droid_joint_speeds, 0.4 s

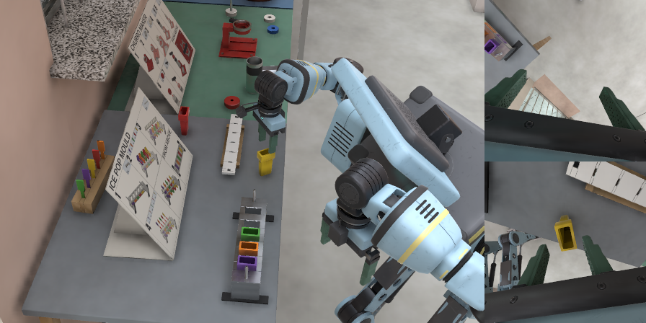R joints -43 52 91 138 93 -106 15, 194 -513 127, 0 0 -100, -10 -99 0, 51. L joints 156 22 -86 94 -56 104 -103, 426 71 364, 0 0 -100, 0 100 0, 110. Torso joints 346. Base. Camera 1026 578 1316, -41 -61 -68, -84 55 2

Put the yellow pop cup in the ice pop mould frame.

[0.00, -0.03, -0.12, 0.00, -0.10, 0.08, -0.04, 0.61, 0.00, 0.00, 0.00, 0.00, 0.00, 0.00, 0.00, 0.00, 0.000, 0.000, 0.000, 0.000]
